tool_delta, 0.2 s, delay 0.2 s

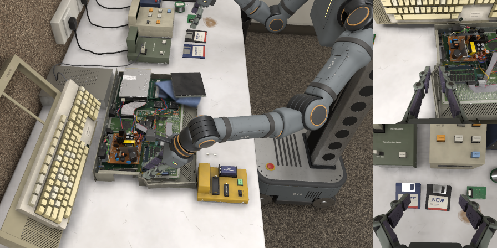R 58 834 1308, -35 94 1, 5 0 100, 106. L -74 834 547, -60 80 3, 5 -1 100, 20. Camera 926, 3 76 65, 100 -4 0

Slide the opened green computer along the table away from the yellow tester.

R500500500500500500500 L525511537500514500499
